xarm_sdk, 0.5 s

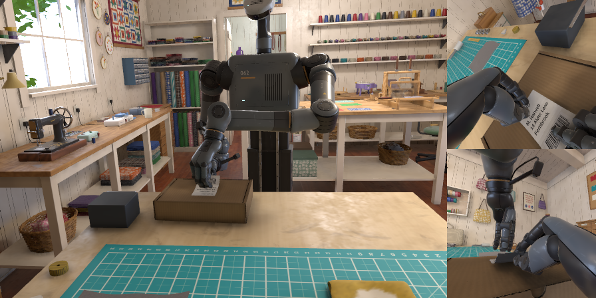R 466 -142 90, 87 27 -42, 50 -47 73, 0, tips 17 39 123, 24 50 125, 6 44 69, -13 42 61. L 542 -125 104, -13 5 -99, -93 33 14, 3, tips 16 -37 124, 24 -56 125, 6 -57 125, -13 -57 121. Base. Camera 1529 218 470, -93 -26 -24, -26 97 -4
right.set_servo_cartesian([466.4, -141.6, 90.2, 120.1, -33.1, 90.0])
right.set_gripper_position(0)
right.move_thumb(17.0, 38.6, 123.1)
right.move_index(23.8, 50.5, 124.7)
right.move_middle(5.6, 43.8, 68.8)
right.move_ring(-13.3, 41.6, 61.2)
left.set_servo_cartesian([542.1, -124.7, 103.6, 172.1, 0.1, -109.3])
left.set_gripper_position(28)
left.move_thumb(16.5, -36.9, 123.7)
left.move_index(24.3, -56.2, 125.0)
left.move_middle(5.6, -56.9, 124.6)
left.move_ring(-13.5, -57.2, 120.8)
base.move(0.0, 0.0, 0.0)

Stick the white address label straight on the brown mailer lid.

right.set_servo_cartesian([466.9, -141.2, 90.0, 120.1, -33.1, 90.0])
right.move_thumb(18.6, 40.8, 122.6)
right.move_index(23.8, 47.5, 123.7)
right.move_middle(5.6, 43.8, 68.0)
right.move_ring(-13.4, 41.6, 61.3)
left.set_servo_cartesian([541.1, -126.5, 91.5, 172.2, 0.0, -109.3])
left.set_gripper_position(33)
left.move_thumb(16.4, -36.8, 123.6)
left.move_index(24.6, -56.1, 124.5)
left.move_middle(5.6, -56.2, 123.9)
left.move_ring(-13.9, -57.3, 120.8)
base.move(0.0, -0.1, 0.0)
